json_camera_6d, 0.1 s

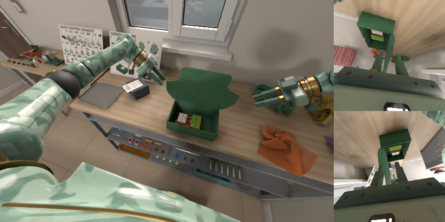R 374 -43 475, -70 27 66, -27 75 -60, 31. L -26 -155 584, 69 59 41, 29 -75 59, 31. Base. Head 17 52. Camera 564, 0 -62 -78
{"right": {"position": [0.374, -0.043, 0.475], "rotation": [0.661, 0.599, 0.451, -0.274, 0.753, -0.599], "gripper": 0.031}, "left": {"position": [-0.026, -0.155, 0.584], "rotation": [-0.661, 0.291, 0.692, 0.292, -0.750, 0.594], "gripper": 0.031}, "base": [0.000, 0.000, 0.000], "head": [0.299, 0.899]}

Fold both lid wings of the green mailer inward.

{"right": {"position": [0.354, -0.064, 0.510], "rotation": [0.663, 0.598, 0.450, -0.277, 0.755, -0.594], "gripper": 0.031}, "left": {"position": [-0.010, -0.145, 0.595], "rotation": [-0.661, 0.290, 0.692, 0.287, -0.754, 0.591], "gripper": 0.031}, "base": [0.000, 0.000, 0.000], "head": [0.296, 0.899]}
